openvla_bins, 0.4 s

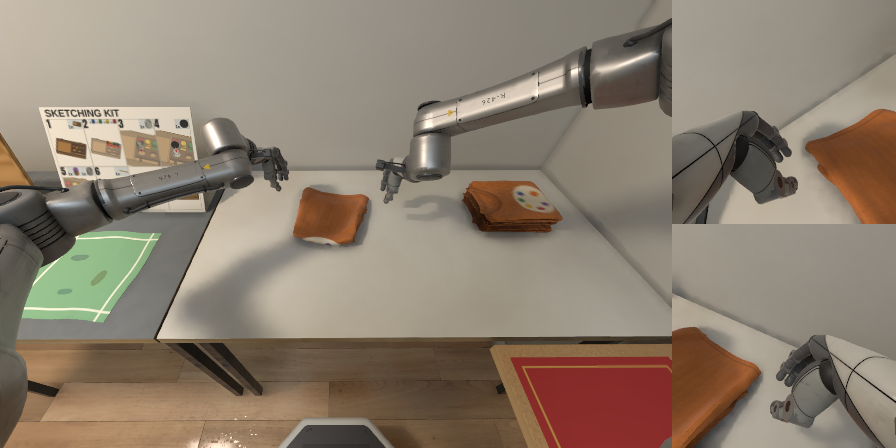R 143 -88 728, -18 61 77, 12 -76 63, 30, tips 15 28 134, 25 74 136, 7 74 135, -11 75 131. L -163 -126 761, 21 65 73, -16 76 -63, 30, tips 15 -28 134, 25 -73 135, 7 -74 135, -11 -74 132. Base. Head 0 46. Camera 561, 0 -69 -72

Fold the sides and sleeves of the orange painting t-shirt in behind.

135 98 158 118 127 132 74 128 128 128 128 128 128 128 128 128 128 128 128 123 100 157 115 127 127 73 128 128 128 128 128 128 128 128 128 128 128 128 128 128 128 128 128
